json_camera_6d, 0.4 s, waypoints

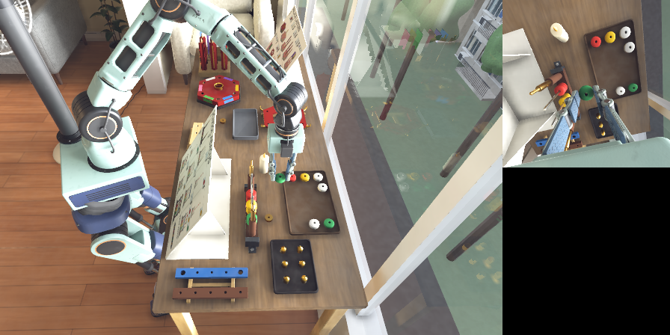R 91 20 976, -2 66 75, 100 -1 3, 33. Base. Camera 921, 2 -66 -75
{"arm": {"position": [0.091, 0.020, 0.976], "rotation": [-0.023, -0.754, 0.656, 1.000, -0.006, 0.027], "gripper": 0.033}, "base": [0.000, 0.000, 0.000]}

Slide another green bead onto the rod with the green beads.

{"arm": {"position": [0.006, 0.051, 0.878], "rotation": [-0.023, -0.755, 0.655, 0.999, -0.001, 0.033], "gripper": 0.027}, "base": [0.000, 0.000, 0.000]}
